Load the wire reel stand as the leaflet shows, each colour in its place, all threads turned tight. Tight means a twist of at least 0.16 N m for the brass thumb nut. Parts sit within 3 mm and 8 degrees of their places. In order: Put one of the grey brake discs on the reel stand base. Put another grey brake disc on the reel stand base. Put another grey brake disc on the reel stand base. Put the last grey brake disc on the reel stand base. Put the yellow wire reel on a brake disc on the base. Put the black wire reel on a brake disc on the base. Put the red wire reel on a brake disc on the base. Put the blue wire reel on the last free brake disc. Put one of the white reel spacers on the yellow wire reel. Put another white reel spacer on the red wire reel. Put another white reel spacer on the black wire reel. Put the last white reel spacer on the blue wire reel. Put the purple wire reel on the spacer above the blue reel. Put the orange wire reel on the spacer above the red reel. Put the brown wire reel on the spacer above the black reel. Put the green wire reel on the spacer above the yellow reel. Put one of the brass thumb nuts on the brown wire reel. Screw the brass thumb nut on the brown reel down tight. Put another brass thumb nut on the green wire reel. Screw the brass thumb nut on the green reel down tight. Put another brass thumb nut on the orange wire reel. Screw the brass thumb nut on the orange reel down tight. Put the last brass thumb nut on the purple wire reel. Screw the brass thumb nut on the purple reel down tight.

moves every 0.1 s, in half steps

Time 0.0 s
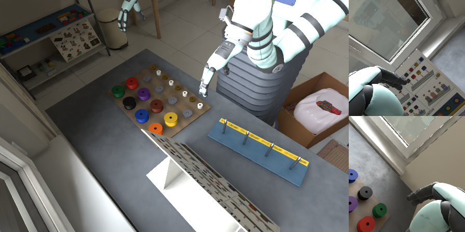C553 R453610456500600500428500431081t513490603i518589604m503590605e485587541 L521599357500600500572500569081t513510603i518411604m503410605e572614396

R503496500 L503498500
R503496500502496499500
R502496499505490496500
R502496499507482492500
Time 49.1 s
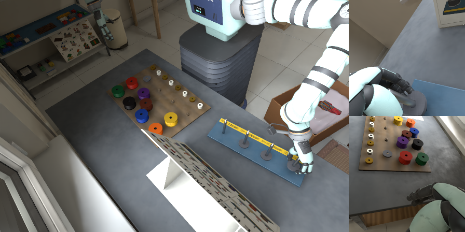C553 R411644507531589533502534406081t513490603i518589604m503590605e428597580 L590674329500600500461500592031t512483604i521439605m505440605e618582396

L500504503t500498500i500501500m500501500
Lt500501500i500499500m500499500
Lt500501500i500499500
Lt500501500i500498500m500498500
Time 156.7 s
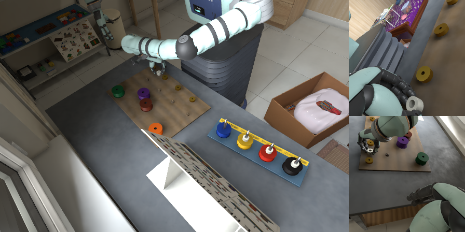C553 R411644507531589533502534406081t513490603i518589604m503590605e428596580 L468679462500600500401500483018t513477605i520446605m506447605e505619426

Lt501491497i499502499m500503498
Lt501487497i499503499m500505498
Lt501492498i499503499m500503499
Li499504499m500503499
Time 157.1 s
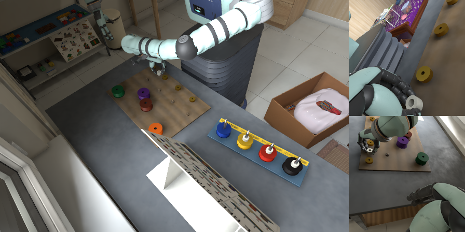C553 R411644507531589533502534406081t513490603i518589604m503590605e428596580 L468679462500600500401500483015t513473604i520444605m506447605e505619426

Lm499504499
hold
Lt501492498i500505499
hold
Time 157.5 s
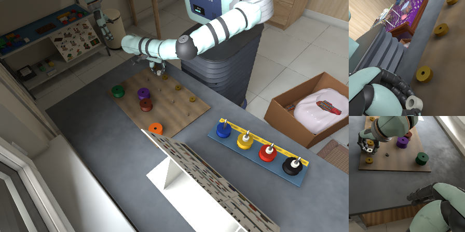C553 R411644507531589533502534406081t513490603i518589604m503590605e428596580 L468679462500600500401500483015t513474604i520445605m505448605e505619426

L502494499i500506499m500504499
L503478490t501491498
L507460475m500505498
L511458444t501490497i499506498
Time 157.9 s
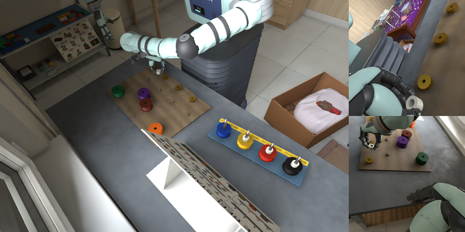C553 R411644507531589533502534406081t513490603i518589604m503590605e428596580 L469674458500600500401500483014t513474604i521445605m505448605e506616423

L517464415t501489497i498507498m500505498
L523470403t501487496m500506498
L527474403
L530474403e538474444
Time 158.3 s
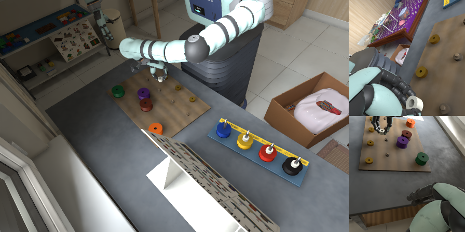C553 R411644507531589533502534406081t513490603i518589604m503590605e428596580 L473668437499600500401499483014t513473604i520445605m505449605e513609408

L536474404e543476448
L542476406
L546478408
L550480410
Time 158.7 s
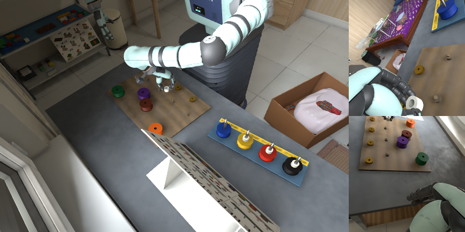C553 R411644507531589533502534406081t513490603i518589604m503590605e428596580 L482663415499600500401499483014t513473604i520445605m505449605e524603396

L554480412
L560478416
L565478420
L571480425
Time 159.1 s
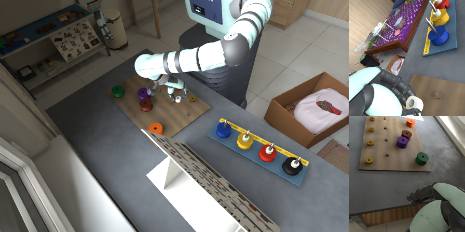C553 R411644507531589533502534406081t513490603i518589604m503590605e428596580 L495659397499600500401499483014t513473604i520445605m505449605e538595387

L574478428
L578478430e572480476
L581478435e573482481
L586478441e570472488
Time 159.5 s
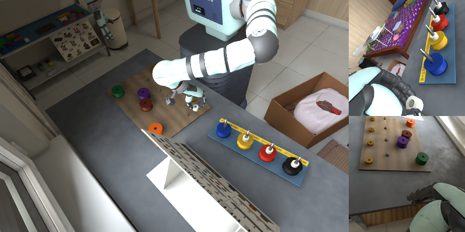C553 R411644507531589533502534406081t513490603i518589604m503590605e428596580 L512654381499600500401499483014t513473604i520445605m505449605e555590381

L588478447e572468494
L593478454e575476497
L590478460
L575492470
